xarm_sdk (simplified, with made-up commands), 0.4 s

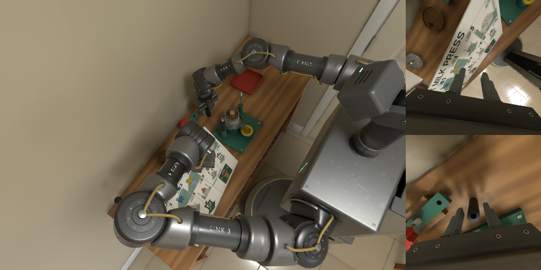R 630 -108 894, 0 0 -100, -31 -95 0, 44. L 425 200 1131, 0 0 -100, -89 -45 0, 35. Base. Camera 191 359 1993, 32 -28 -91, -82 -56 -11
right.set_servo_cartesian([630.3, -108.4, 893.9, -179.9, 0.2, -18.1])
right.set_gripper_position(336)
left.set_servo_cartesian([425.1, 200.3, 1131.4, -179.9, -0.1, -63.1])
left.set_gripper_position(272)
base.move(0.0, 0.0, 0.0)

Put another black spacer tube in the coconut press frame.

right.set_servo_cartesian([629.9, -108.2, 893.9, -179.9, 0.1, -18.1])
right.set_gripper_position(133)
left.set_servo_cartesian([424.9, 200.3, 1131.5, -179.8, -0.2, -63.1])
base.move(-0.1, 0.0, 0.0)
